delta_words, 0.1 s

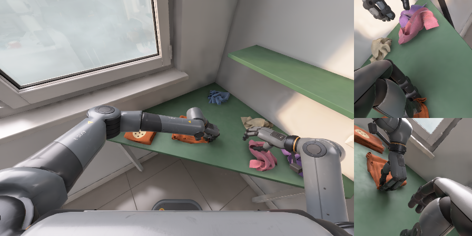R 350 503 264, -15 97 20, -55 -25 79, 42, tips 17 18 123, 26 76 125, 6 76 125, -15 76 121. L 186 609 341, -1 100 1, -100 -1 -7, 0, tips 16 -35 123, 24 -50 124, 6 -48 125, -13 -47 121. Base. Head 0 50. Camera 1407, 0 77 64, 100 0 0

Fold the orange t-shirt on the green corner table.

R right 0 open 1t500500500i500500500m500500500r500500500 L left 1 down 3 tipaway 0t504472488i499517492m500510495r499500500 B500500500
